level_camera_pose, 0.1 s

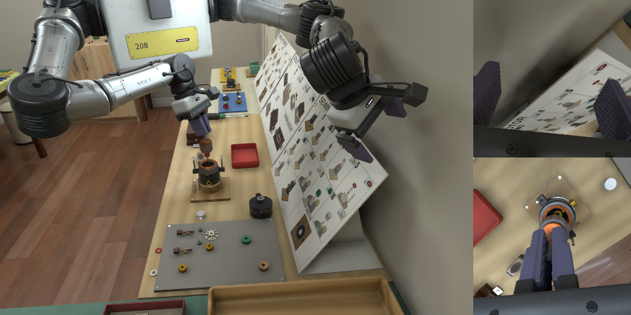R -115 403 798, 31 94 -16, -47 1 -88, 6. L 242 284 517, 60 79 13, -65 57 -50, 94. Base. Camera 1415, -3 53 85, 100 5 0
R471601450531594484453501412006 L560571379560579513435557450094 B500500500

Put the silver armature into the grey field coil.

R471602450531594484453501412000
